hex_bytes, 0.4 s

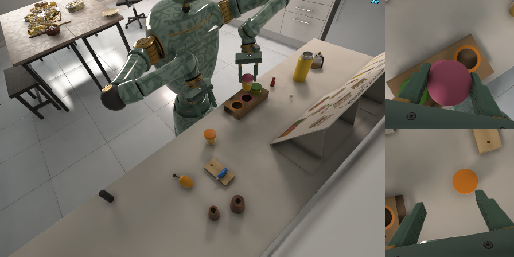R -20 593 558, 29 90 -32, -75 1 -66, 72. L 178 604 741, -4 87 -50, -100 -1 6, 55. Base. Camera 762, -11 78 61, 99 14 0

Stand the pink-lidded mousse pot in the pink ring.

859AC17AC77D7DE8FB58A80080080080080080082E800800800
